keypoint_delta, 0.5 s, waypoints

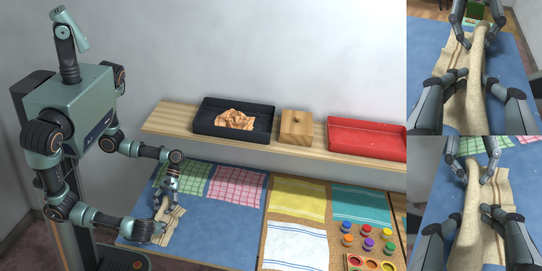R -175 1164 1039, 8 67 73, 96 14 -23, 22, tips 0 -21 146, 12 18 147, -12 19 146. L -152 1165 1124, -25 68 -69, -97 -11 24, 21, tips 0 18 145, 12 -18 146, -12 -21 146. Base. Camera 1975, 1 56 83, 100 -2 0

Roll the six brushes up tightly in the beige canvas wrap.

R492496501504505500524499495t500496500i500507500m500505500 L494497501499503502522499496t500507501i500494500m500496500 B500500500
